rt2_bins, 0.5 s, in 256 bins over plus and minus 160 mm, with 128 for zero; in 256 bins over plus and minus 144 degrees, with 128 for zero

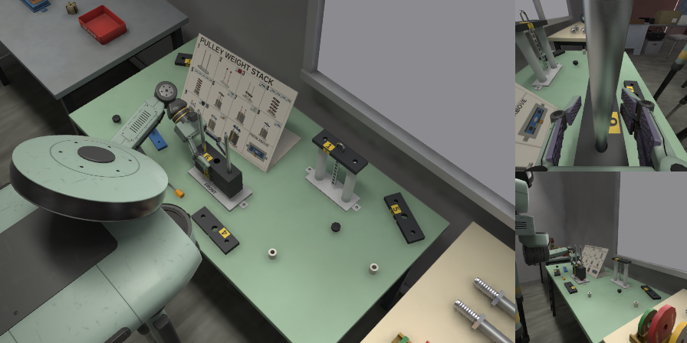R 557 243 137, -1 -90 -43, -100 0 1, 65. Base. Camera 15 -546 1418, 39 42 -82, 73 -69 -1

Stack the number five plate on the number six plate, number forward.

0 127 143 139 128 128 128 111 128 128 128
